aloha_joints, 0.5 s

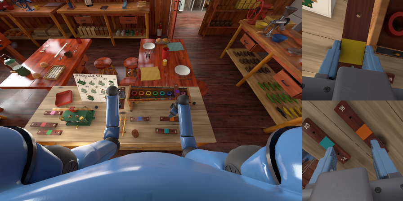R joints -2 3 106 7 -104 -50, 462 -176 980, 7 12 -99, 81 -59 -2, 61. L joints 4 11 102 0 -87 1, 588 250 1037, 44 3 -90, 8 -100 0, 41. Torso joints 832. Base. Head 0 57. Camera 100 0 1744, 54 0 -84, 0 -100 0
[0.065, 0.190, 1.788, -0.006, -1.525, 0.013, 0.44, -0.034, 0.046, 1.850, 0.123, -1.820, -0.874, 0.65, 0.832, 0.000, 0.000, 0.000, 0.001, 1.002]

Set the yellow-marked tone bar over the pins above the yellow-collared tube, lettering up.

[-0.164, 0.335, 1.697, -0.091, -1.589, 0.183, 0.34, -0.072, -0.134, 1.820, 0.177, -1.636, -1.222, 0.65, 0.832, 0.000, 0.000, 0.000, 0.000, 1.001]
